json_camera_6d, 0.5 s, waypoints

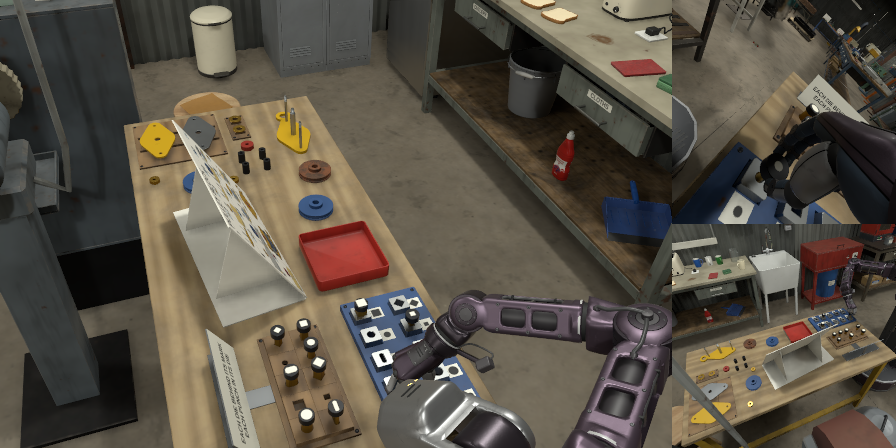R 131 307 1111, -3 79 62, -95 18 -27, 21, tips 13 22 104, 20 58 105, 5 55 105, -9 36 47, -18 35 42. Base. Camera 1843, 1 -76 -65
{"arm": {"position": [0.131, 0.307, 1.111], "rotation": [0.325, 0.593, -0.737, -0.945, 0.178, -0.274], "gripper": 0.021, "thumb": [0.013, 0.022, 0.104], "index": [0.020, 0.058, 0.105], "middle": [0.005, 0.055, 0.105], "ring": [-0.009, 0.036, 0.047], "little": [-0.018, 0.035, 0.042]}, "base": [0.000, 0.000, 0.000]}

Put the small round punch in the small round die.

{"arm": {"position": [0.131, 0.314, 1.117], "rotation": [0.325, 0.593, -0.737, -0.945, 0.177, -0.274], "gripper": 0.007, "thumb": [0.014, 0.038, 0.099], "index": [0.019, 0.049, 0.103], "middle": [0.005, 0.047, 0.102], "ring": [-0.009, 0.036, 0.047], "little": [-0.018, 0.035, 0.042]}, "base": [0.000, 0.000, 0.000]}
